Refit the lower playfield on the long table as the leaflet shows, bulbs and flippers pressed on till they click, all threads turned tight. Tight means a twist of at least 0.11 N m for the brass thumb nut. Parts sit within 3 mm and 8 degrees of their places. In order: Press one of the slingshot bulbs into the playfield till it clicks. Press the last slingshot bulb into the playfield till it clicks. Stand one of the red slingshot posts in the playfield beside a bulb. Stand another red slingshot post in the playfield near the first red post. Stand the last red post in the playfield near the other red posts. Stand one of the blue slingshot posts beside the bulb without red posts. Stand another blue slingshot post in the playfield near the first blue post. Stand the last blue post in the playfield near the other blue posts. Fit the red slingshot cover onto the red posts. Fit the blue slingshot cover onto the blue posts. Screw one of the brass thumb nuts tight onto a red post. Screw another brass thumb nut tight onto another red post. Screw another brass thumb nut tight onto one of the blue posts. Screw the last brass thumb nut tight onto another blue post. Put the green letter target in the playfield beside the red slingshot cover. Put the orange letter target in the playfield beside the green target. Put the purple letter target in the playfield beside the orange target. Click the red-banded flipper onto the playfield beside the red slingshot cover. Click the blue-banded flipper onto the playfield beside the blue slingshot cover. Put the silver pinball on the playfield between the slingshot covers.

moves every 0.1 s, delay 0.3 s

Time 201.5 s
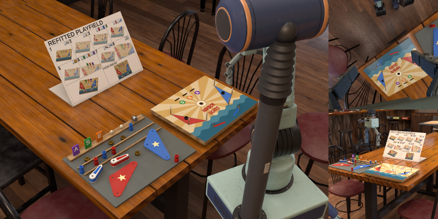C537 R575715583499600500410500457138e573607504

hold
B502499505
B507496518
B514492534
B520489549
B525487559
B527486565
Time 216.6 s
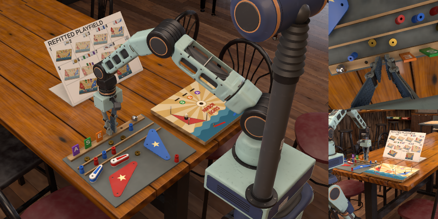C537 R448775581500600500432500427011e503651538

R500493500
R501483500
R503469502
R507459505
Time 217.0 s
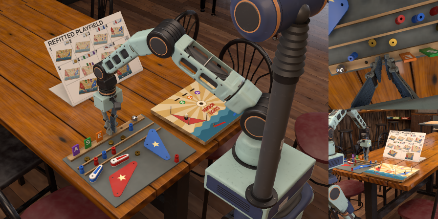C537 R448775581500600500432500427011e503651538

R522460512
R537469519
R547482526
R552493529
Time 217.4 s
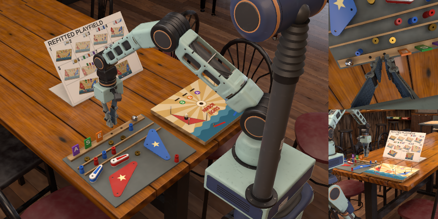C537 R449762582499600500432500427011e507643537

R555499531
R556500531
R555501530
R554500530
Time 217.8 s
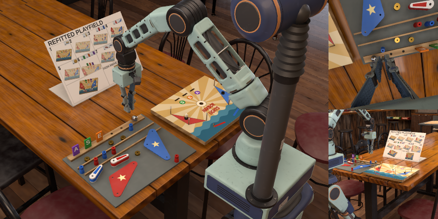C537 R469753592499600500432499427011e519633540

R555500529
R556500531
R554501530
R555501531
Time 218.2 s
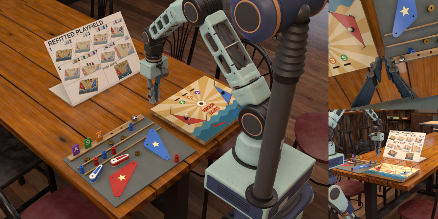C537 R493754606499600500432499427011e530629548

R555500530
R555500530e521506516
R556500531e521508517
R554501530
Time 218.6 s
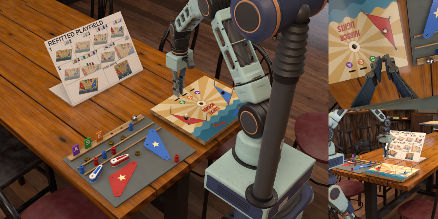C537 R517754620499600500432500427011e541629556

R553502529
R551505528
R544509524
R536513520
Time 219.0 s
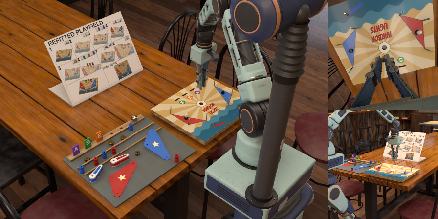C537 R541754634499600500432500427011e551632564

R524517514
R513519508500500500500
R505515503
R502510501
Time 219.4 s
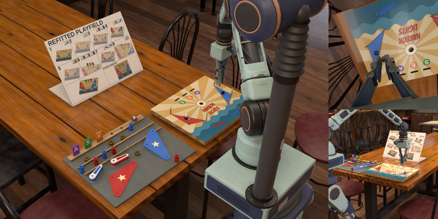C537 R561758645499600500432499427011e561639572

R500505500
hold
hold
hold
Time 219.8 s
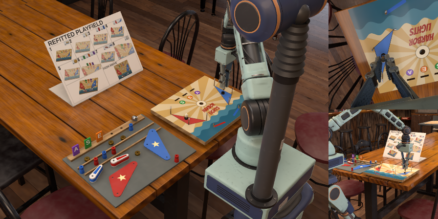C537 R565764647499600500432499427011e563644576

R499501500
R498502500
R498504500
R499505500
R500506500
